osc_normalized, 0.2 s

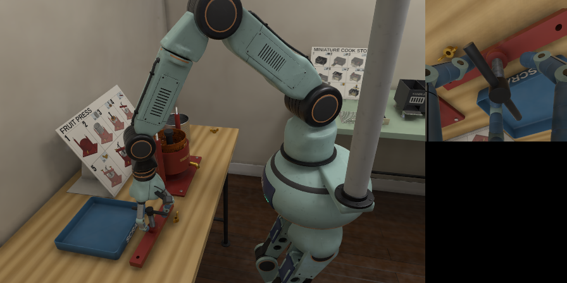R 463 132 883, 1 0 -100, 97 26 1, 58, tips 0 -35 146, 35 20 147, -31 18 146. Base. Camera 291 763 1506, -2 -86 -51, -100 3 -2

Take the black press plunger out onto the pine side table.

[0.004, -0.020, 0.254, -0.005, 0.006, 0.014, 0.23, 0.000, 0.000, 0.000, -0.009, -0.008, 0.003, 0.000, 0.000, 0.000, 0.000, 0.000, 0.000]
